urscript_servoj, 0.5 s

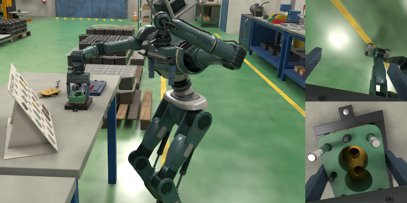R joints 71 45 -75 100 -102 86 -7, 483 -184 51, 6 11 -99, 86 -50 -1, 90. L joints 149 79 -121 103 106 -115 31, 351 437 294, -1 1 -100, 12 -99 -1, 110. Torso joints 390. Base. Camera 970 1476 623, -46 -82 -33, -88 48 3
servoj([1.2417, 0.7811, -1.3121, 1.7381, -1.7749, 1.5053, -0.1246]) # right
rq_move(47) # right
servoj([2.6073, 1.3844, -2.1171, 1.8024, 1.8491, -2.0019, 0.5452]) # left
rq_move(0) # left
set_torso([0.390])
set_base([0.000, 0.000, 0.0000])

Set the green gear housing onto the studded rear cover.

servoj([1.2402, 0.7792, -1.3124, 1.7361, -1.7755, 1.5050, -0.1250]) # right
rq_move(12) # right
set_base([0.000, 0.000, -0.0002])
